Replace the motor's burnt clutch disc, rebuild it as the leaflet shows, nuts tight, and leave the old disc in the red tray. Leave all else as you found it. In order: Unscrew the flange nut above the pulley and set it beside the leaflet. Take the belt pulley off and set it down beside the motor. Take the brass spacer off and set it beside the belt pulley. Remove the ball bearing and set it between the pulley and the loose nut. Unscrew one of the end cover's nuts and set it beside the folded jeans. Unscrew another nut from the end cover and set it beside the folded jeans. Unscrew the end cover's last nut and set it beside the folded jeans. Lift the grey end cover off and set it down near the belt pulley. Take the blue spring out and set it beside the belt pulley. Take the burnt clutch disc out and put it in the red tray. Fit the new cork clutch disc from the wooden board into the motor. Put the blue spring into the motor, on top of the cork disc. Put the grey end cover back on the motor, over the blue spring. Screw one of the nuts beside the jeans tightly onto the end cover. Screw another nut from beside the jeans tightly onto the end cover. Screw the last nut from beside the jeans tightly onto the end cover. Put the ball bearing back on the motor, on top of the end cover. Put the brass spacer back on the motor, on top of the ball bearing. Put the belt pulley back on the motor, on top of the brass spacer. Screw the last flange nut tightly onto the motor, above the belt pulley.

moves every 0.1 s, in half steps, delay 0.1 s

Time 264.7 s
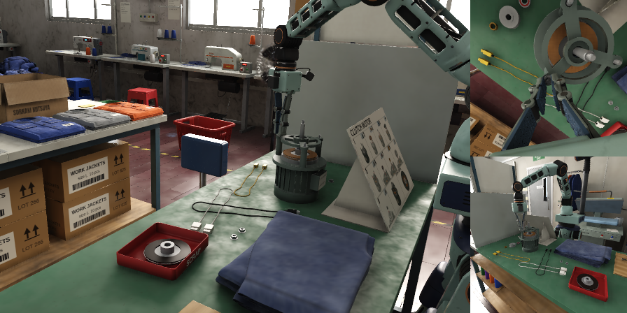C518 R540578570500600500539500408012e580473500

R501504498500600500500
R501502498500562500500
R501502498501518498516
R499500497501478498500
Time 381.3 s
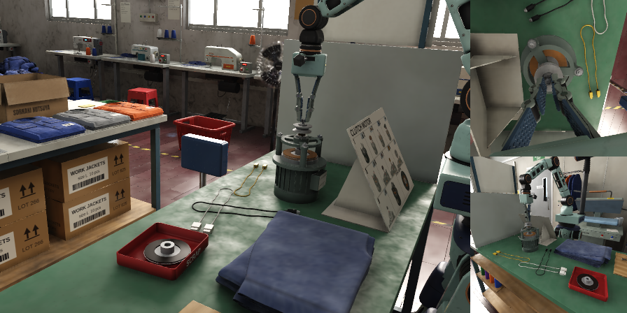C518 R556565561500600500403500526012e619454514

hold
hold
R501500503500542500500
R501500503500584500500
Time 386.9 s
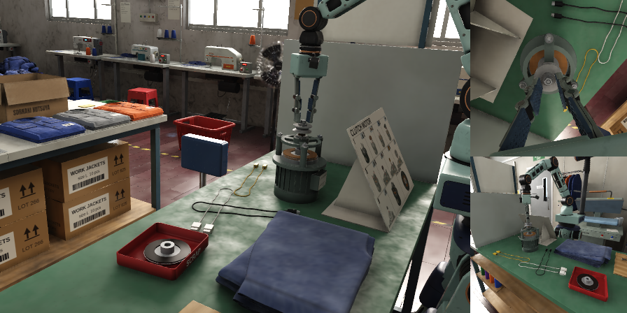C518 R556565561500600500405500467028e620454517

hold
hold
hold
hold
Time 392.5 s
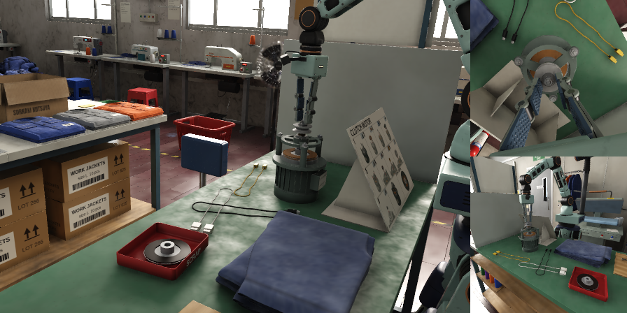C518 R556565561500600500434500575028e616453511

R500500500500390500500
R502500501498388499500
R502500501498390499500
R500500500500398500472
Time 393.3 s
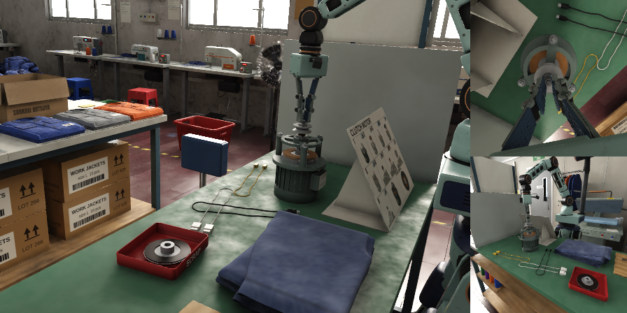C518 R556565561500600500407500463013e620455517

hold
hold
R500500500500544500500
R500500500500590500500
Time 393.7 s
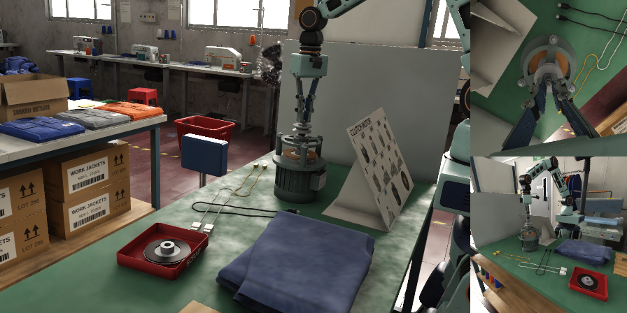C518 R556565561500600500406500466012e620454517

R500500500500608500500
R500500500500606500500
R501500498500606500500
R501500498500608500500
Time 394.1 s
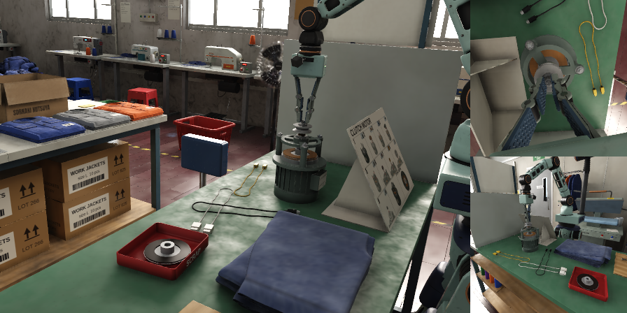C518 R556565561500600500410500543012e618454514

R500500500500608500500
R500500500500608500500
R500500500500608500500
R500500500500608500500
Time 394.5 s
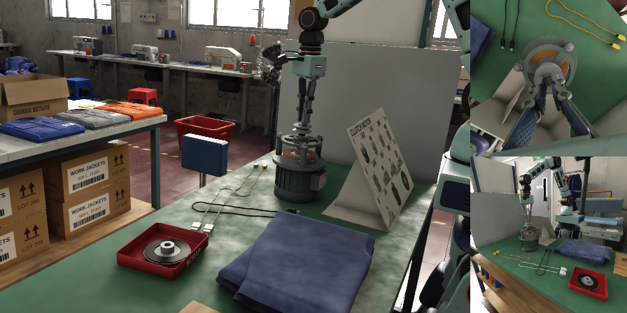C518 R556565561500600500469500595012e615453510

R500500500500608500500
R500500500500608500500
R500502500500608500500
R500502500500606500500
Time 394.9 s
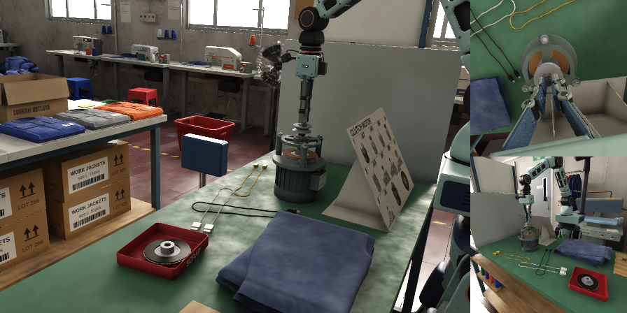C518 R556565561500600500547500588012e612453507

R500502500500608500500
R500502500500608500500
R500502500500606500500
R501502498500608500500
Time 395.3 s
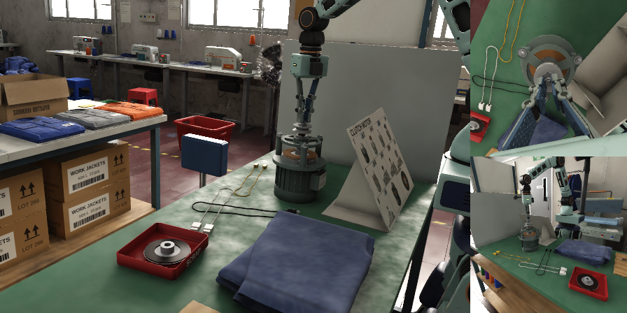C518 R556565561500600500596500527012e609453504

R501502498500608500500
R501502498500608500500
R501502498500608500500
R501502498498608499500
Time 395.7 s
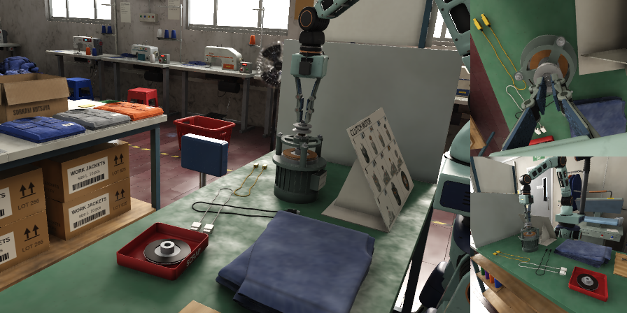C518 R556565561500600500586500450012e606454501

R501502498498608499500
R501502498500606500500
R501502498501608498500
R501502498498600499500
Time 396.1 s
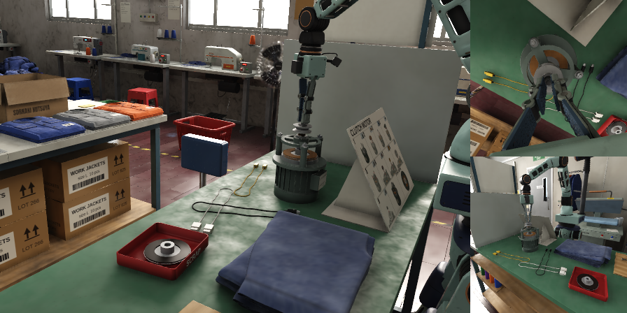C518 R556565561500600500524500403012e602454497

R501502498498562499500
R501500498500518500516
R501500498500478500500
R501500498500448500500
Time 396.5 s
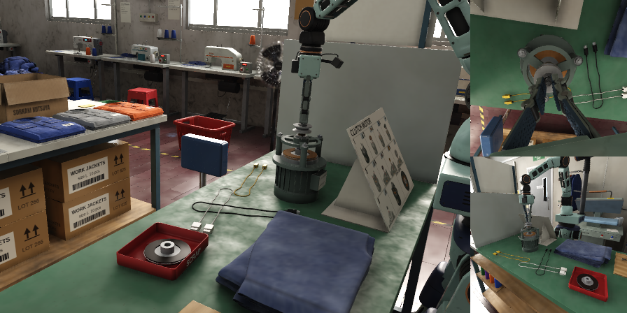C518 R556565561500600500489500401017e600455495

R499498502501420498500
R499498502500400500500
R500500500500390500500
R502500501500388500500
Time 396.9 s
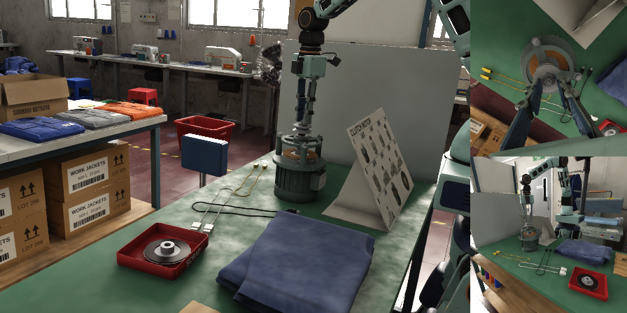C518 R556565561500600500549500413028e602454498

R500500500500388500500
R498500499500390500500
R500500500500390500500
R500500500500388500500
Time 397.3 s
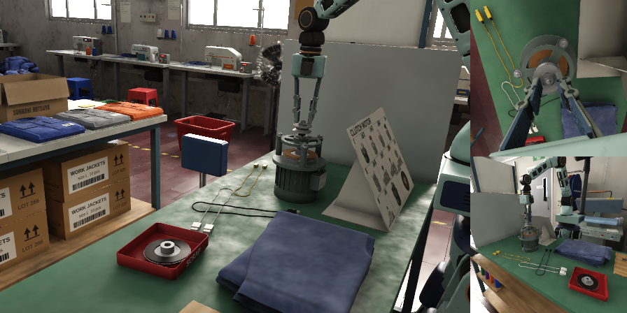C518 R556565561500600500598500478028e606454501

R500500500500388500500
R500500500500390500500
R499500502500388500500
R499500502498388499500
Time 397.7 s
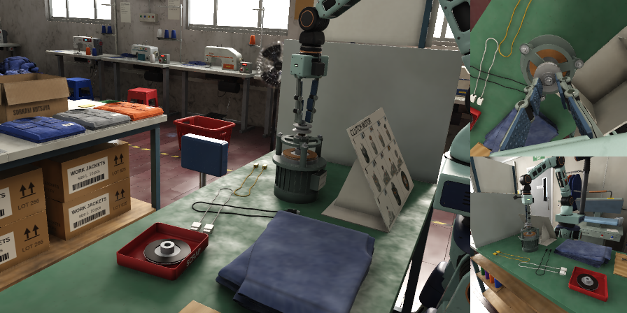C518 R556565561500600500582500557028e609453504

R500500500500388500500
R500500500500388500500
R500500500500390500500
R500502500501390498500
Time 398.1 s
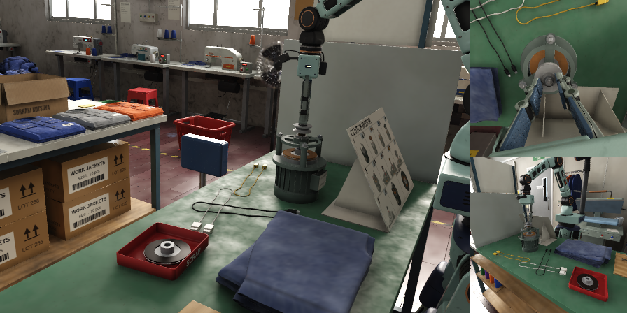C518 R556565561500600500512500599028e612453508

R500502500500388500500
R500500500500388500500
R502500501500390500500
R500500500500388500500
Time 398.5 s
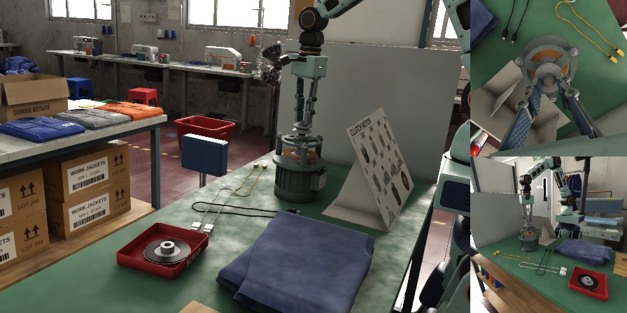C518 R556565561500600500434500576028e615453511

R500500500500390500500
R502500501501390498500e518504522
R500500500501388498500
R500500500500396500472
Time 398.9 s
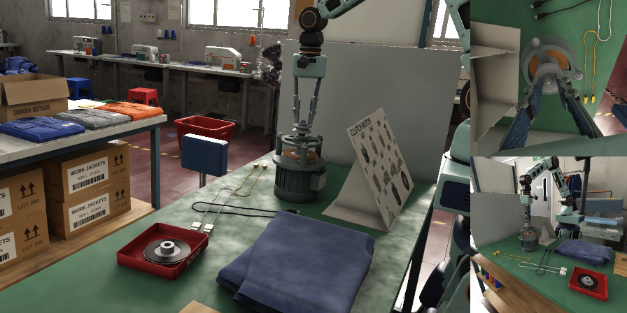C518 R556565561500600500400500502028e619454515

R500500500498436499500
R500500500500476500500
hold
hold
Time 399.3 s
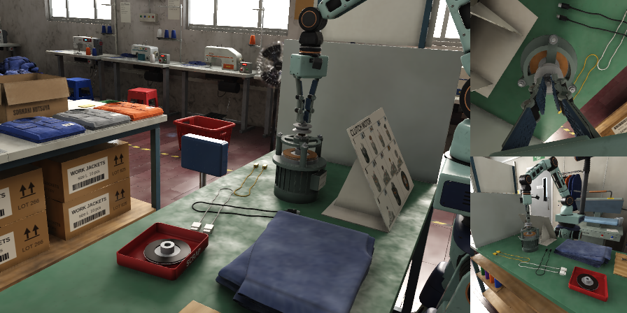C518 R556565561500600500407500463013e621455518

R502500501500546500500
R502500501500590500500
R500500500500606500500
R502500501500608500500
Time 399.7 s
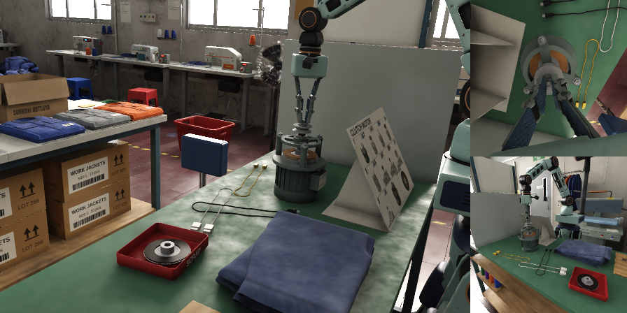C518 R556565561500600500400500505012e620454516

R502500501500608500500
R502500501500608500500
R502500501500608500500
R502500501502608501500
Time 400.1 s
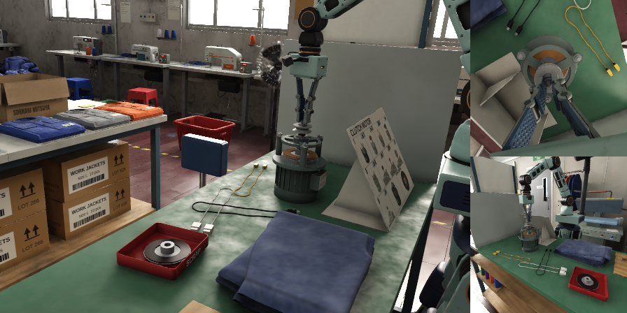C518 R556565561500600500434500575012e616454513

R502500501502608501500
R502500501500608500500
R503500499500608500500
R501500498500608500500
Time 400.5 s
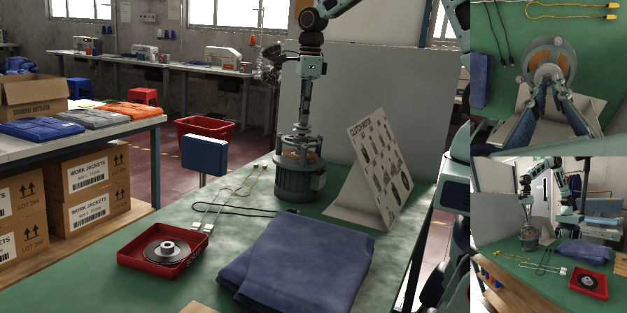C518 R556565561500600500510500599012e613453509

R501500498500608500500
R501502498500610500500
R501502498500608500500
R501502498500608500500
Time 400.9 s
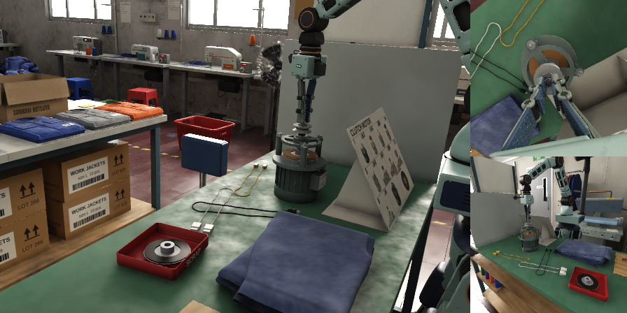C518 R556565561500600500579500561012e610453506

R501502498500606500500
R501502498500602500500
R501502498500580500500
R501502498500556500500
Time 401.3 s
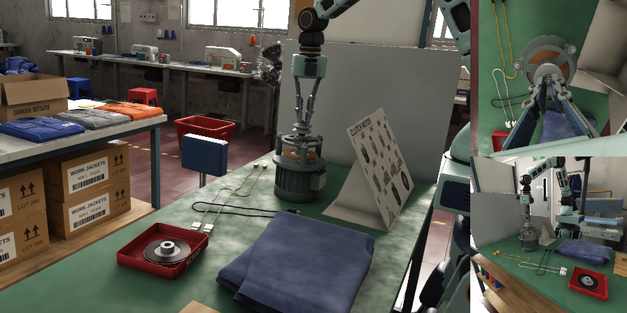C518 R556565561500600500599500490012e607453503

R501502498500542500500
R501502498499540502500
R501502498500540500500
R501502498498538499500
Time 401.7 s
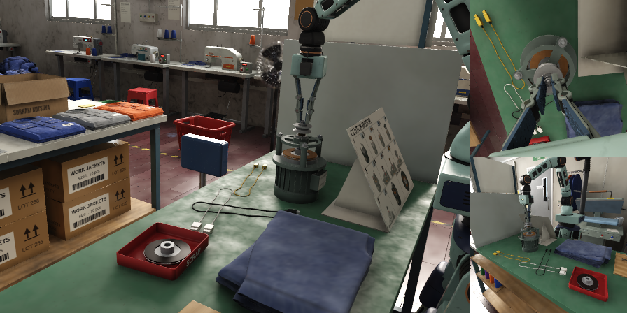C518 R556565561499600500592501460013e606454501

R500502500498526499500
hold
hold
R502502501500500500510
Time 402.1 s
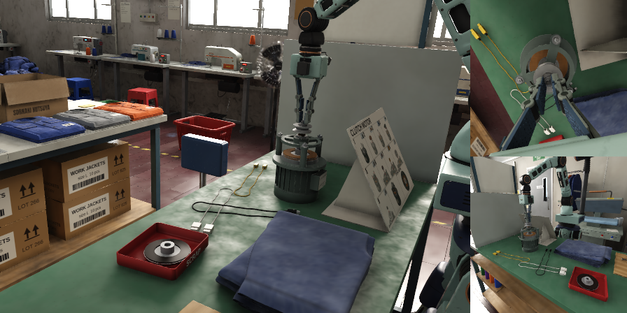C518 R556565561500600500585500447013e605454501

hold
hold
hold
R498494499
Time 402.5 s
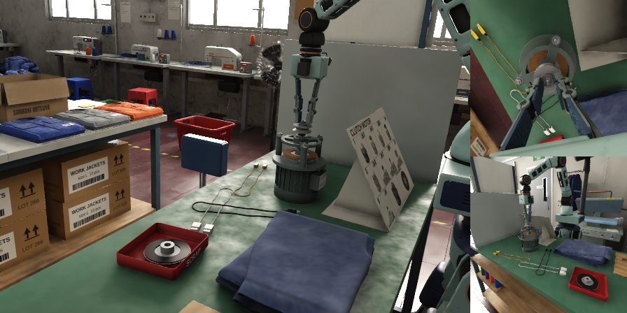C518 R556566561500600500585500447023e605454501

R501472498
R504448495500500500537
R519430485
R533426469
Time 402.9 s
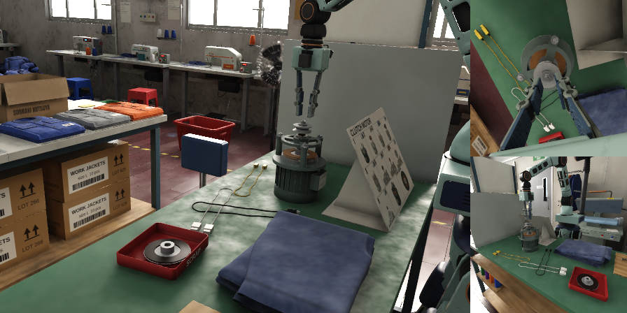C518 R557558560500600500585500447030e608452499

R544432459
R548440456
R540454464
R531466473
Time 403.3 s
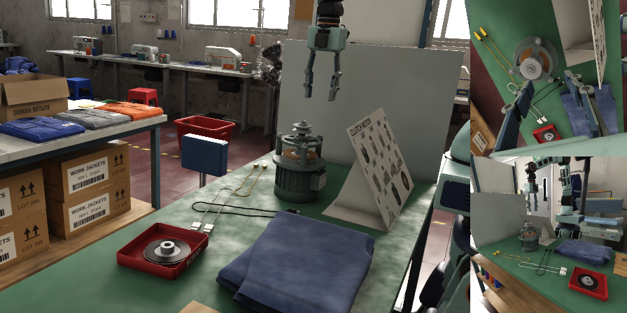C518 R566544552499600500585501447060e621445491

R516484485
R504496495
hold
R499500502501500498500
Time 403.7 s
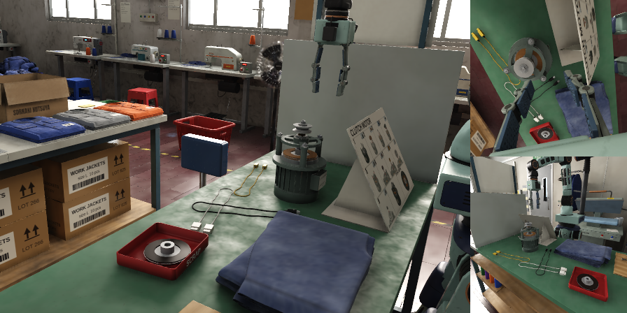C518 R568541549500600500585500447060e627444488

hold
hold
hold
hold
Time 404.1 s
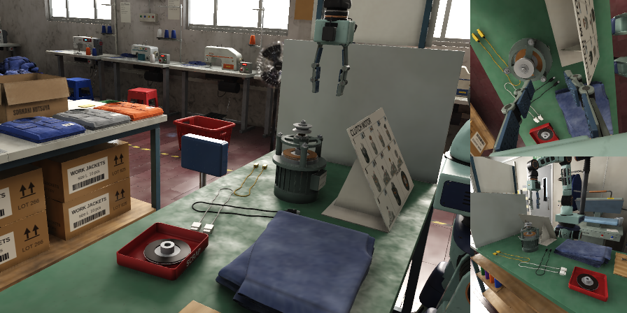C518 R568541549500600500585500447060e626444488

hold
hold
hold
hold
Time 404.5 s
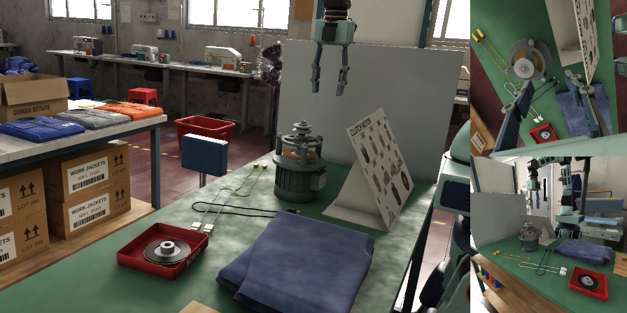C518 R568541549500600500585500447060e626444488

hold
hold
hold
hold
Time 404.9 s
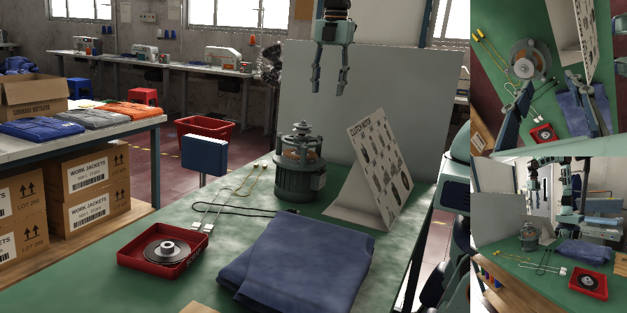C518 R568541549500600500585500447060e626444488

done
